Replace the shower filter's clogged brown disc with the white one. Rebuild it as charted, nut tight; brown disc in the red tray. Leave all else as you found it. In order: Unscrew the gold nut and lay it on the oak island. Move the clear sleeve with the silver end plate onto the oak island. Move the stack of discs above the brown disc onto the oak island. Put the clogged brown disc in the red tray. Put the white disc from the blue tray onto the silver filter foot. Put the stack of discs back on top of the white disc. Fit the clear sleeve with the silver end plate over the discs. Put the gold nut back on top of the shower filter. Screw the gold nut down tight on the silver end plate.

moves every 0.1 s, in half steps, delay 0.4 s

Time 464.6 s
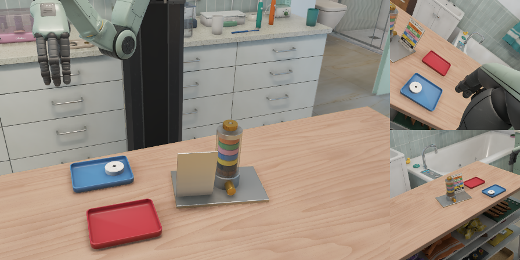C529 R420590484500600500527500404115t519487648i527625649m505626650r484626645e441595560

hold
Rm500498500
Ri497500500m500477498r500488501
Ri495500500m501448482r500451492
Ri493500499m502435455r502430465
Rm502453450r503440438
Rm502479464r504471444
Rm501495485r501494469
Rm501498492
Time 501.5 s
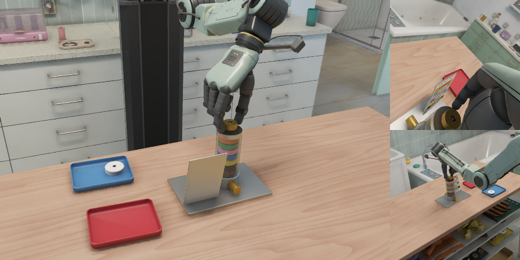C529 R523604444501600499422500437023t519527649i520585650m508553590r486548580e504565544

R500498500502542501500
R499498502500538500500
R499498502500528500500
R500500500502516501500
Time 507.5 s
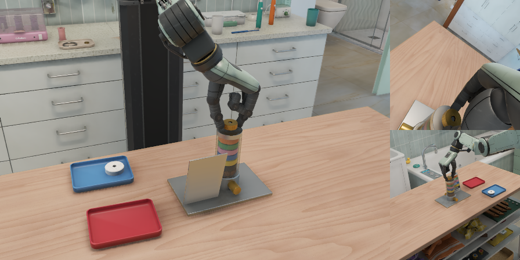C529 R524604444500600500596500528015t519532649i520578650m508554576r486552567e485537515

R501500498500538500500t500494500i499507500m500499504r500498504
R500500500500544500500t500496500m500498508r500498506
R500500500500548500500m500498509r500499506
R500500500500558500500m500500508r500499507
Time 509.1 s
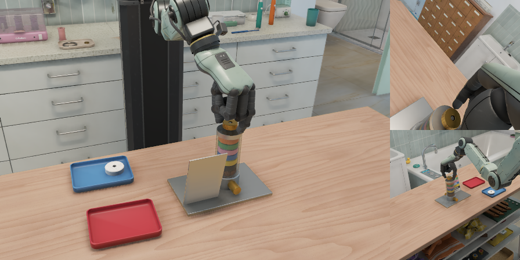C529 R523604444500600500569500428025t519526649i520587650m508552589r486548579e484571544

R502500499
hold
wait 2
R497498518
R496498536
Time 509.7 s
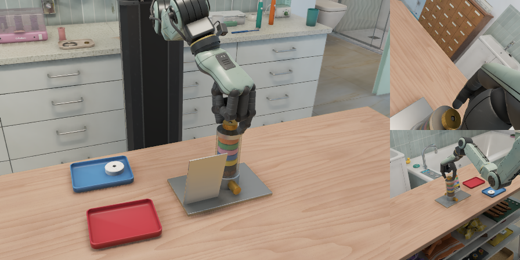C529 R524604444500600500569500428025t519526649i520587650m508552589r486548579e485571544

R495500546
R490500549
R471500542i500495499
R450500527i500495499
R443500496i500494499
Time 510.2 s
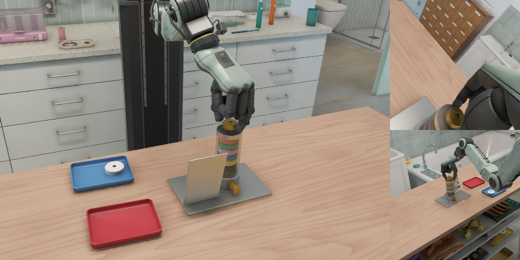C529 R523604448500600499569500428025t519526649i519588650m508552589r486548579e484573547

R450500464
R477500443
R510498438
R537500459i499501500
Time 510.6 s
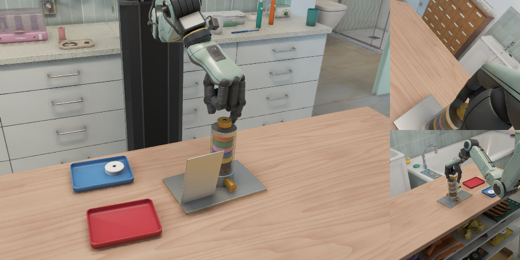C529 R518604457500600499569500428026t519526649i520589650m508552589r486548579e481578554

R552498480i499502500
R550498494i500502500
R538498499
R521502500
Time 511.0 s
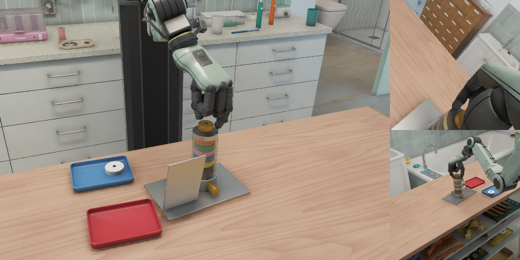C529 R513604447500600500569500428023t519526649i520584650m508552589r486548579e480573546

hold
hold
hold
R499494502500510500500t500499500i499502500
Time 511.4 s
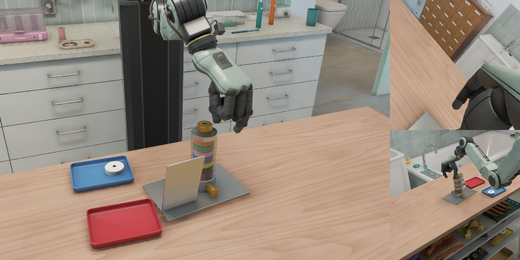C529 R523604444499600500569500428024t519526649i520586650m508552590r486548579e484571544

R499490502500524500500
R502486501500540500500
R500480500500554500500t500499500
R498478499500562500500
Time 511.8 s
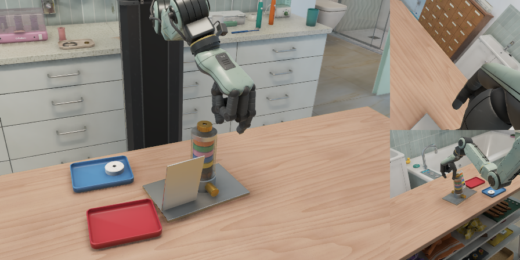C529 R523604444500600500569500428024t519526649i520586650m508552590r486548579e485571544

R496480501500566500500
R492482498499566502500
R488484497499568502500
R482490497499568502500
